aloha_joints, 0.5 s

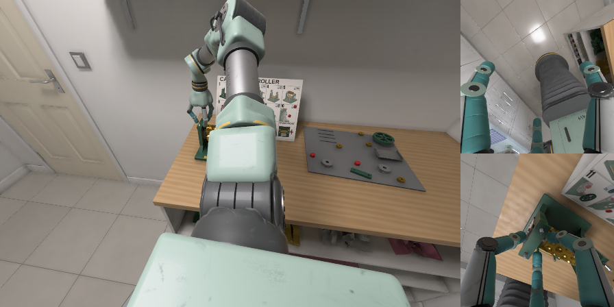R joints -12 120 -41 72 -53 65 -61, 277 -737 154, 3 -3 -100, -100 0 -3, 37, tips 0 -29 146, 22 13 146, -21 12 145. L joints 129 10 -94 75 -99 129 -68, 452 11 433, 0 0 -100, 0 -100 0, 142, tips 0 82 147, 71 -41 147, -71 -41 147. Torso joints 399. Base. Head -80 42. Camera 40 -86 581, 13 -73 -67, -98 -18 0
[2.255, 0.179, -1.636, 1.311, -1.734, 2.246, -1.193, 1.00, 0.000, 0.082, 0.147, 0.071, -0.041, 0.147, -0.071, -0.041, 0.147, -0.216, 2.096, -0.724, 1.254, -0.923, 1.128, -1.068, 0.26, 0.000, -0.029, 0.146, 0.022, 0.013, 0.146, -0.021, 0.012, 0.145, 0.399, 0.000, 0.000, 0.000, -1.394, 0.734]

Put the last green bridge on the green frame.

[2.255, 0.180, -1.636, 1.311, -1.734, 2.245, -1.193, 1.00, 0.000, 0.082, 0.147, 0.071, -0.041, 0.147, -0.071, -0.041, 0.147, -0.195, 2.126, -0.733, 1.247, -0.920, 1.173, -1.093, 0.30, 0.000, -0.029, 0.146, 0.025, 0.015, 0.146, -0.025, 0.015, 0.146, 0.399, 0.000, 0.000, 0.000, -1.392, 0.734]
